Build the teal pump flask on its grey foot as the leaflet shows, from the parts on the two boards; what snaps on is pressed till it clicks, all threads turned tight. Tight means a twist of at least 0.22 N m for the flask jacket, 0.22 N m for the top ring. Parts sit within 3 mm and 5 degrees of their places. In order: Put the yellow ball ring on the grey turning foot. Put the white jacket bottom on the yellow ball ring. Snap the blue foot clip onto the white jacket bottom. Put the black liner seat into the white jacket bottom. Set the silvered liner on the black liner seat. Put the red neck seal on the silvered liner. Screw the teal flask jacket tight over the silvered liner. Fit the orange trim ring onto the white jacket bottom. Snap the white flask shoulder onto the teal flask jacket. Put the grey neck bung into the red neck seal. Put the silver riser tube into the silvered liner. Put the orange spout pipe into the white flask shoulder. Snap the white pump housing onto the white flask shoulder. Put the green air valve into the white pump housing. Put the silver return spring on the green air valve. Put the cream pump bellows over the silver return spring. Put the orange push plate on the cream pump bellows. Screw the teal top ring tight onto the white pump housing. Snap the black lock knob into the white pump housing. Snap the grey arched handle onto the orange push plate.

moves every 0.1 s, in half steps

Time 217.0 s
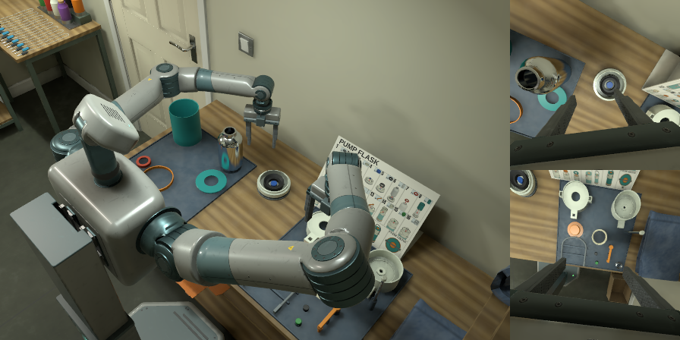C548 R556756423500600500573500432128e539666342 L509795555501600501599499484084e423728563

L370438580499504503495
L366462581
L377482576501504502491
L396502564
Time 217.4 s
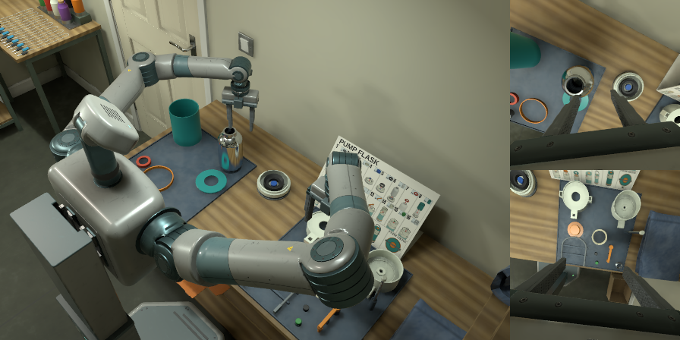C548 R556756423500600500573500432128e539667342 L491787566500600500598500482070e403724571

L426510544
hold
hold
L492500502500500500500
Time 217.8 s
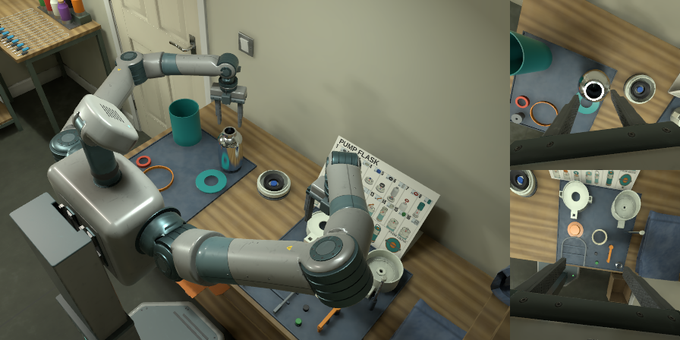C548 R556756423500600500573500432128e539667342 L480789573500600500598500481070e395726574

hold
hold
L496514499e502502499
L494532500
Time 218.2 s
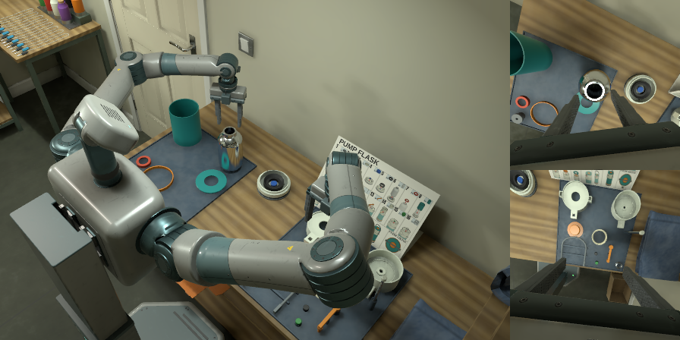C548 R556756423500600500573500432128e539666342 L479789573500600500598500481070e394726574

L494546500
L494552502
L496550499
L496546499
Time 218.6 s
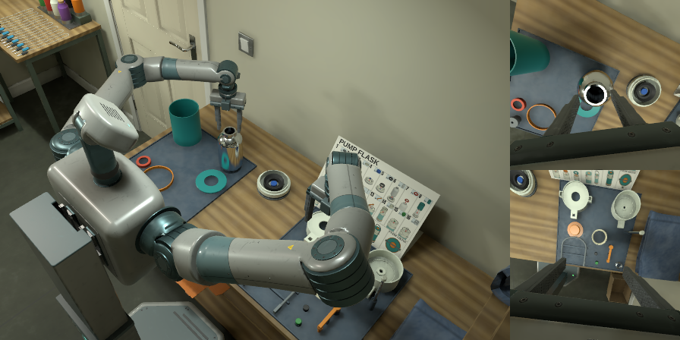C548 R556756423500600500573500432128e539666342 L479797573500600500598500481070e394729574

L496532499
hold
hold
hold
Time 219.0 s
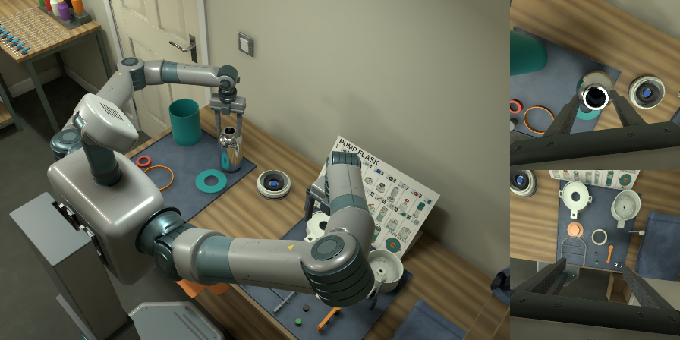C548 R556756423500600500573500432128e539666342 L479801573500600500598500481070e393732574

L498498501499500498477
hold
hold
L497498499
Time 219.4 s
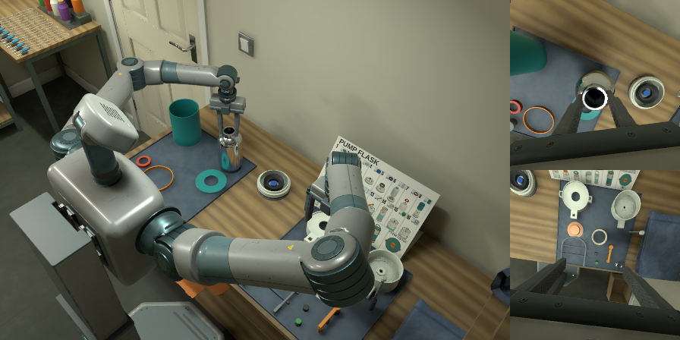C548 R556756423500600500573500432128e539666342 L479801574500600500598500481052e393732574

L497498499500500500500
L497498499500500500494
hold
hold
L497474499
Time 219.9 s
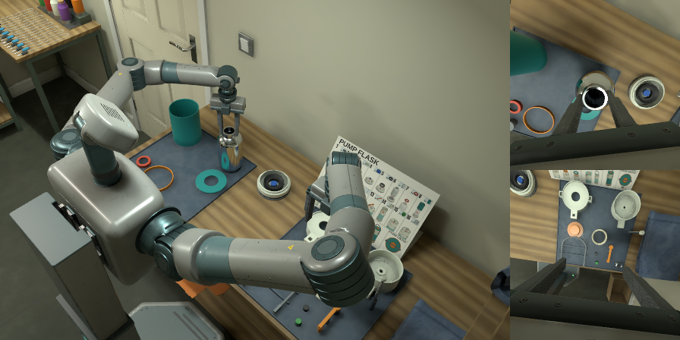C548 R556756423500600500573500432128e539666342 L479801574500600500598500481052e393732574

L501448497
L518416490
Re503498510 L540396479e548446491
L576406462500498500500e588450479
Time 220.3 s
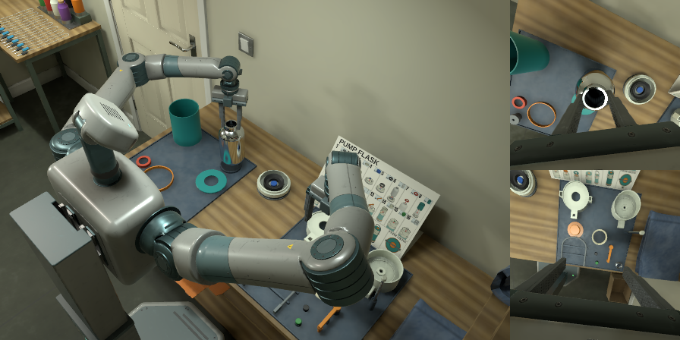C548 R556756423500600500573500432128e539666342 L481791573500600500598500481052e396727573

L611426447500496500500e621458465
L637458435e640476450
L648482429501496497500e649486439
L648500429501496497500
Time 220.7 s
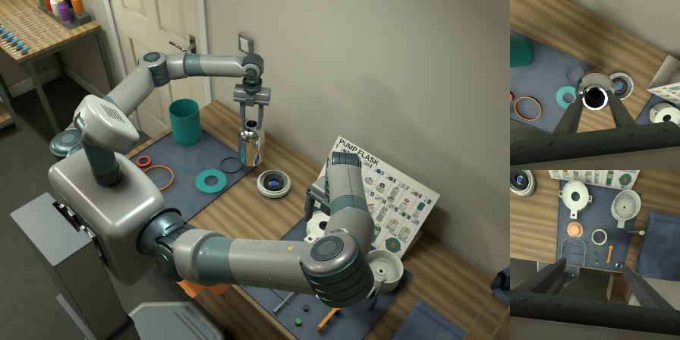C548 R556756423500600500573500432128e539667342 L504783562499600499599501483052e416721567

L642510431501496497500
L620518442
L595518454501498497500
L558512471
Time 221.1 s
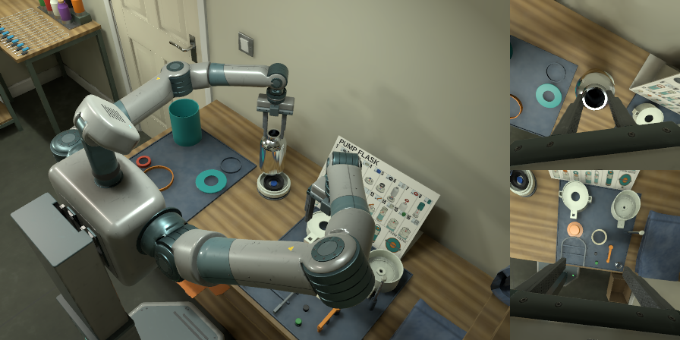C548 R556756423500600500573500432128e539666342 L524786553500600500599500485052e437723555

hold
hold
hold
hold
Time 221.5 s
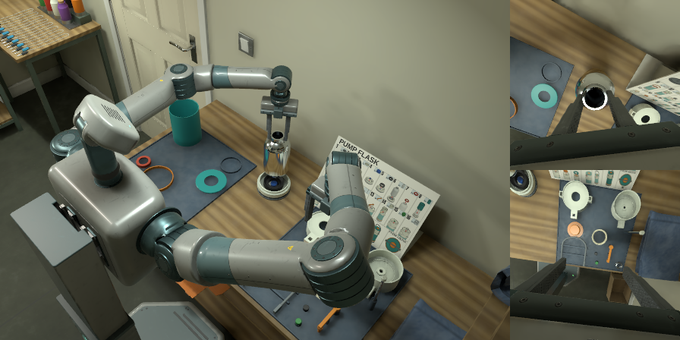C548 R556756423500600500573500432128e539666342 L526787552500600500599500485052e440723553

hold
hold
L495500483
L490506468501500502500
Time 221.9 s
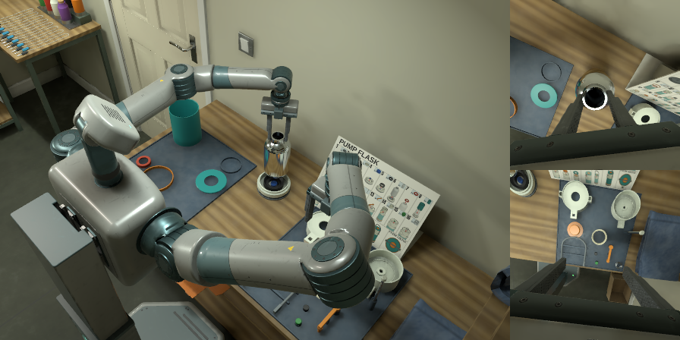C548 R556756423500600500573500432128e539666342 L526787552500600500599500485052e440723552

L489510457
L489512457
L492514467e503506497
L494516481
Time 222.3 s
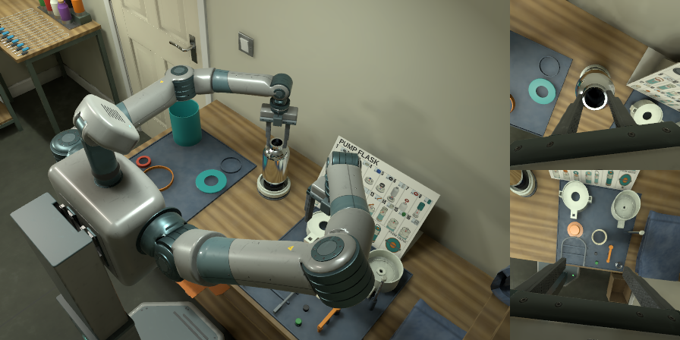C548 R556756423500600500573500432128e539666342 L525789545500600500599501485052e440725553

L495516491
L495516497
L496518499
L496518499
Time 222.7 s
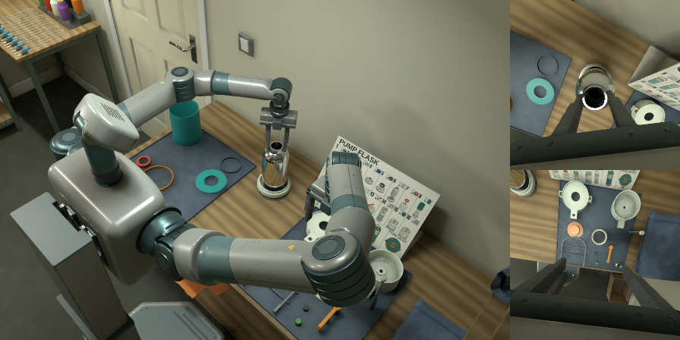C548 R556756423500600500573500432128e539666342 L525793544499600500599501485052e440726553

L496514499
hold
hold
hold
hold
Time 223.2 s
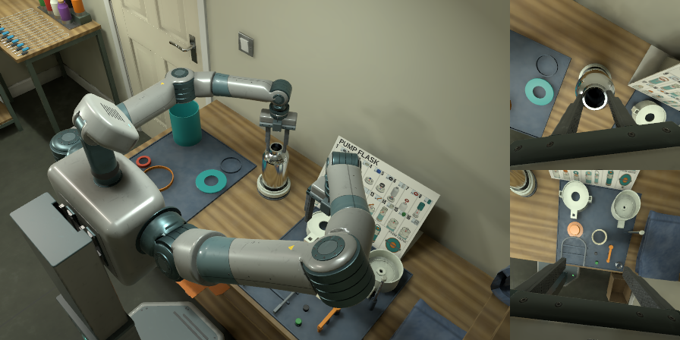C548 R556756423500600500573500432128e539666342 L525795544500600500599500485052e440727553

L496496501
hold
hold
hold
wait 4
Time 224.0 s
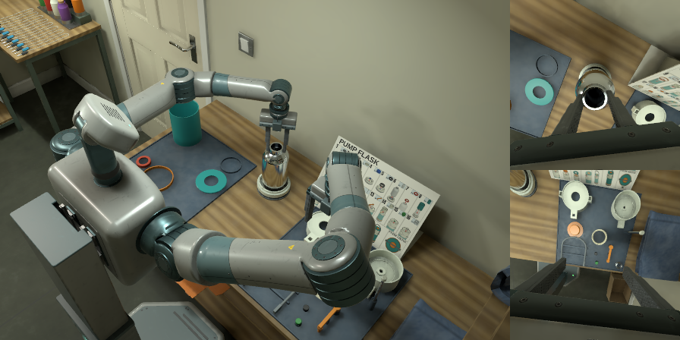C548 R556756423500600500573500432128e539666342 L525794544500600500599500485052e440727553

L496496499500500500514
L496498499
hold
L497486499
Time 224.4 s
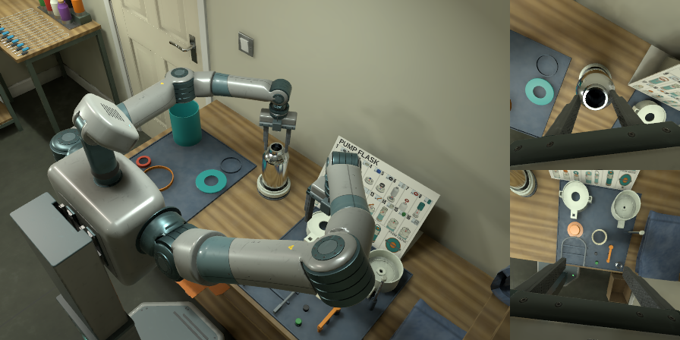C548 R556756423500600500573500432128e539666342 L525794544500600500599500485066e440727553

L497468499
L486446502
L468432506
L435436514500498500500
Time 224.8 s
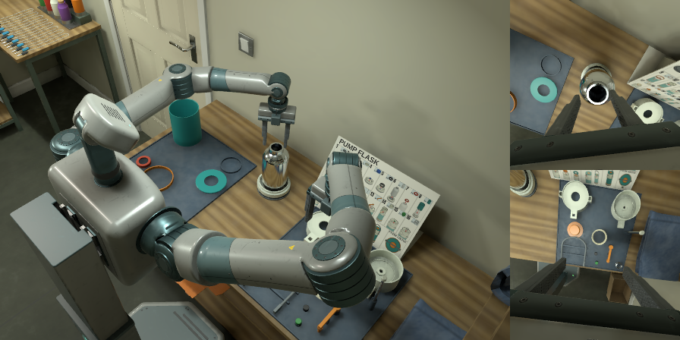C548 R556756423500600500573500432128e539666342 L523786545500600500599500485066e439724554

L396456522
L367484529500498500500e382492570
L349504532
L341520535498498501500
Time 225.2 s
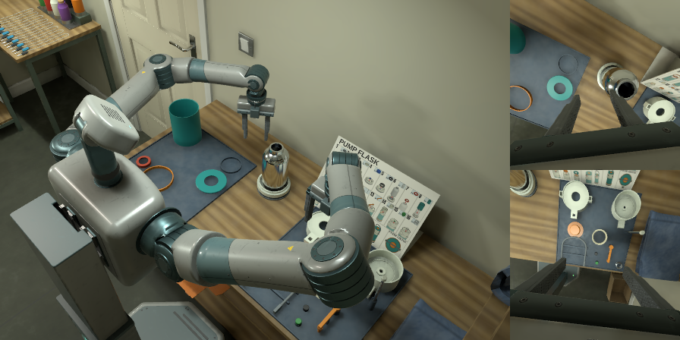C548 R556756423500600500573500432128e539666342 L502784549500600501599500486066e422722564

L341532533498498501503
L341542533
L342546532499498503500
L342550532499498503500
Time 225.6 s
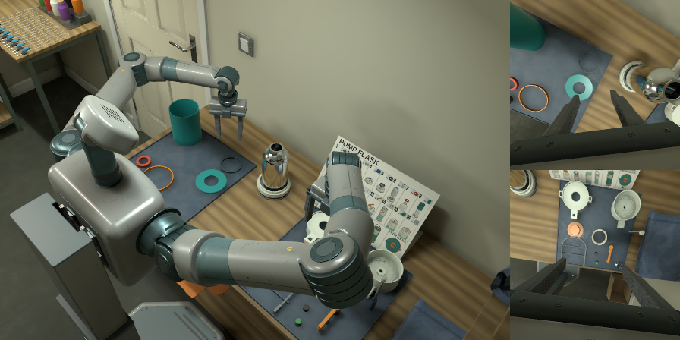C548 R556756423500600500573500432128e539667342 L477790555500600500599500487069e397726573

L342552532499498503509e349526520
L344556532e350522511
L346558531500498500500
L348560530
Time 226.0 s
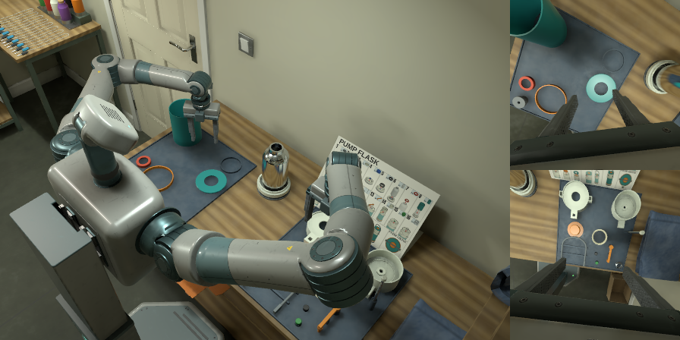C548 R556756423500600500573500432128e539667342 L453799560500600500599500488078e372730575

L348560530500498500500
L348562530
L350564530499498503500e358512467
L352566529
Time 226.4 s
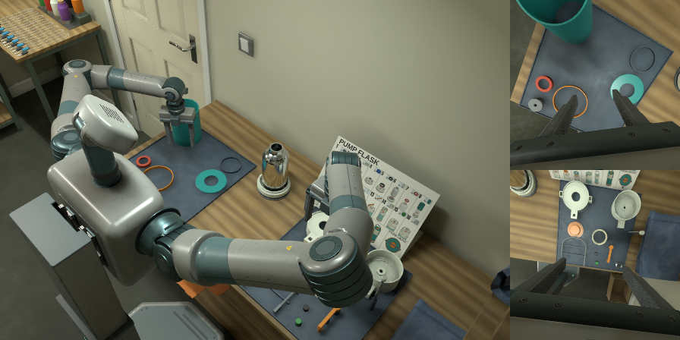C548 R556756423500600500573500432128e539667342 L429810565500600500599500489078e347734572

L355566531500498500500
L355570531500498500500
L355572531500498500500
L358574527
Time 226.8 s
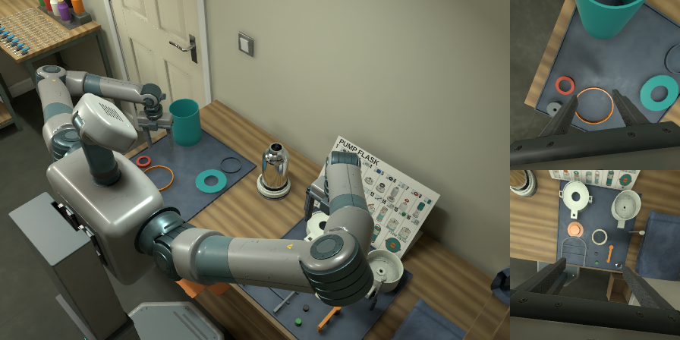C548 R556756423500600500573500432128e539666342 L405822570500600499599500490078e325735563

L364576528500498500500
L381574522
L405568519
L437552511503498501500
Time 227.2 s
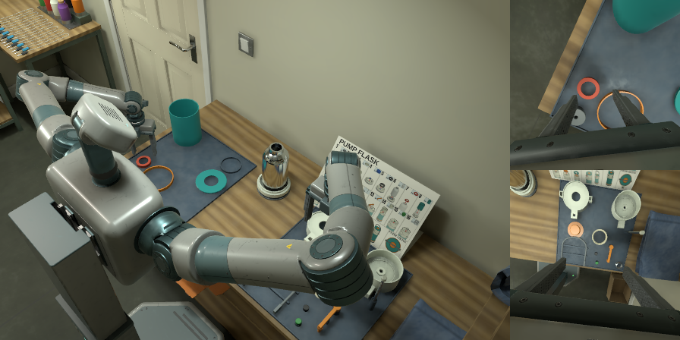C548 R556756423500600500573500432128e539666342 L387834574501600499600499491078e311734555

L464530507
hold
L496502499500500500500
hold
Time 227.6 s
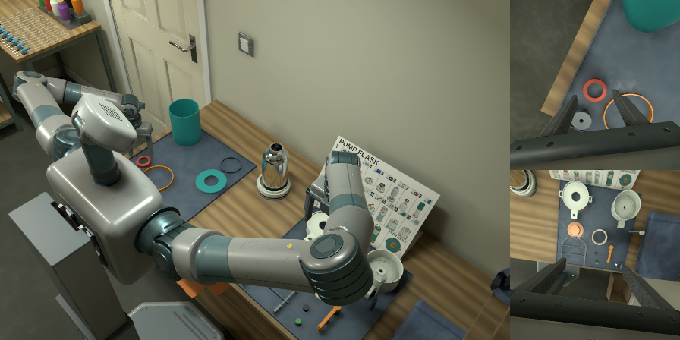C548 R556756423500600500573500432128e539666342 L384836575500600500600500491078e310734554

hold
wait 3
L501498497
L503498497
hold
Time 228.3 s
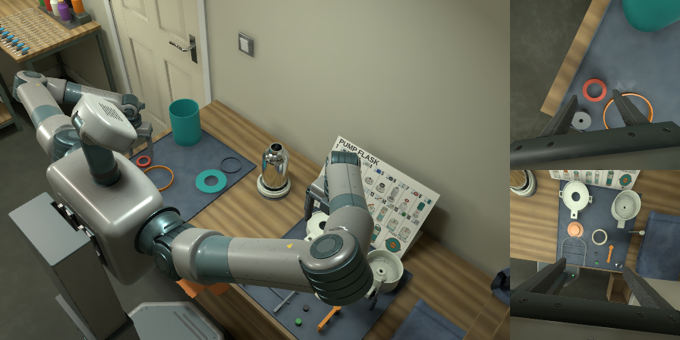C548 R556756423500600500573500432128e539666342 L384836575500600500600500491078e310734554

hold
hold
L500512500
L499528503
L499542504
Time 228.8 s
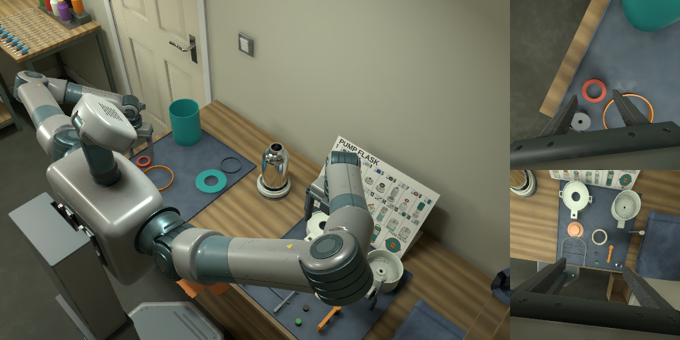C548 R556756423500600500573500432128e539666342 L385837575500600500600500491078e310734554

L499546504
L499546503
L498542501
L499530498
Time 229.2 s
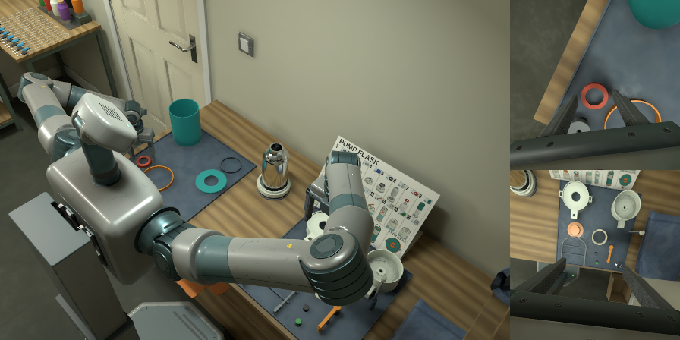C548 R556756423500600500573500432128e539666342 L385845576500600500600500491078e313737556

hold
hold
L499500498502500499500
hold
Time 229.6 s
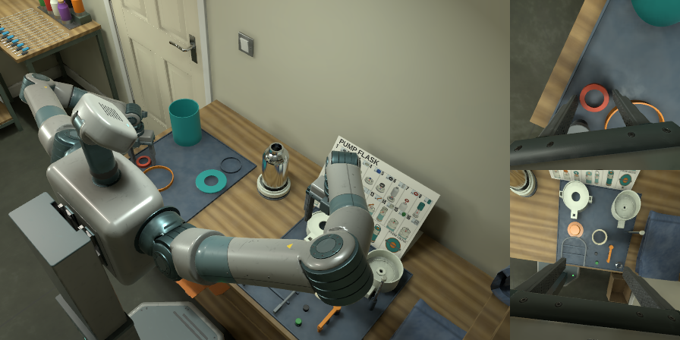C548 R556756423500600500573500432128e539666342 L385848576500600500600500491078e314738556

L499498498502500499460
L498498501500500500460
L499498498500500500460
L499498498500500500490
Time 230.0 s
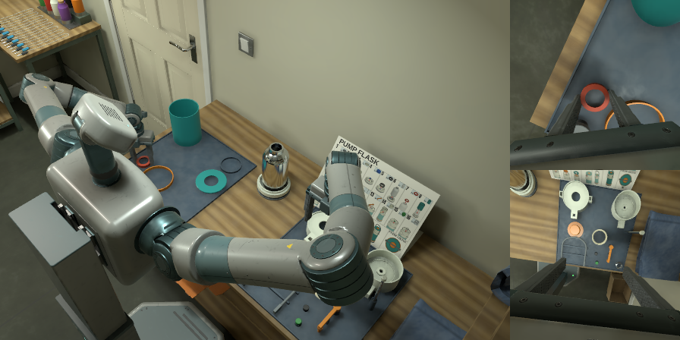C548 R556756423500600500573500432128e539666342 L385848576500600500600500491061e313738556

L499498498500500500490
L499498498500500500490
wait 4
L502476499
L508450498
L529420493
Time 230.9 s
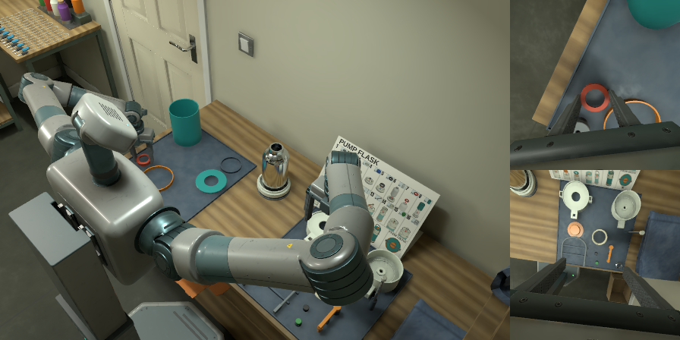C548 R556756423500600500573500432128e539666342 L385844576500600500600500491061e313737556

L555402487e517482514
L585394482e545486530
L607394479
L620400475
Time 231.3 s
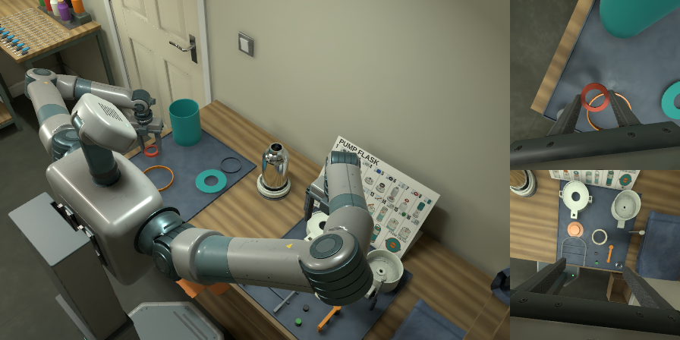C548 R556756423500600500573500432128e539666342 L399827573500600500600500491061e317735559

L628406475
L632412474
L636418472
L638422474e637488550
